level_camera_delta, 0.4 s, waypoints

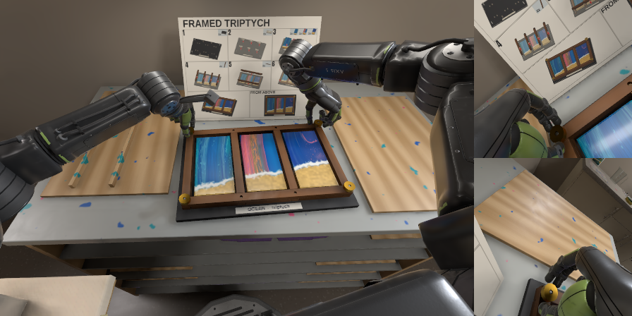R 247 443 517, 0 100 0, 99 0 -11, 28, tips 15 25 125, 24 69 126, 7 68 125, -10 41 66, -21 39 60. L -142 443 480, 0 100 1, 3 1 -100, 21, tips 13 -30 123, 23 -66 125, 6 -64 124, -10 -40 64, -21 -39 58. Base. Head -16 50. Camera 494, 0 77 64, 100 0 0

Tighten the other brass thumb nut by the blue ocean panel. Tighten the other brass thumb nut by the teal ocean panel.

R500500500500500500501t500500500i500500500m500500500r500500500l500500500 L501499500500499500508t502504501i500497500m500496501r500500503l500500503 B500500500 E501500
